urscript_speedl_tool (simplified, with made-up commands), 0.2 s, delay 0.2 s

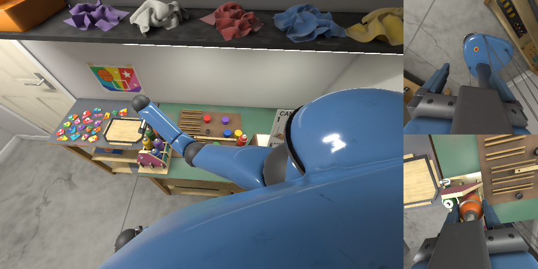R -253 672 475, 1 98 17, 100 0 -7, 51. L -261 856 -47, 0 100 0, 86 0 51, 94. Base. Head -28 58. Camera 1741, 0 85 53, 100 0 0

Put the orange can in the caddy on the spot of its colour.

right: speedl(in_tool([0.011, -0.002, 0.033, 0.00, 0.00, 0.00]), a=5)
right: rq_move(144)
left: speedl(in_tool([0.000, 0.000, 0.000, 0.00, 0.00, 0.00]), a=5)
left: rq_move(0)
set_base([0.000, 0.000, 0.00])
set_head([0.00, 0.00])
